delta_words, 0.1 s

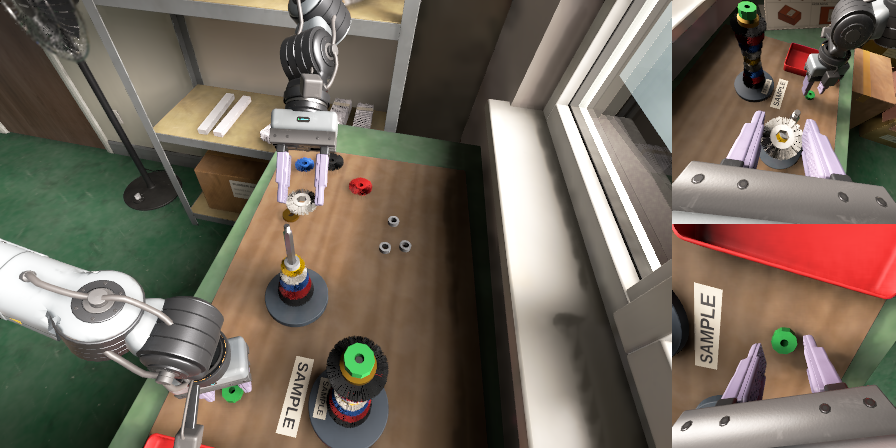R -156 560 133, 0 100 0, -97 0 -24, 45. L -44 354 347, -5 64 -77, -100 1 7, 44. Base. Camera 615, 2 77 64, 100 -2 0

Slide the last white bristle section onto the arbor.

R right 0 L left 15 up 4 near 29 cw 1 close 10 B500500500
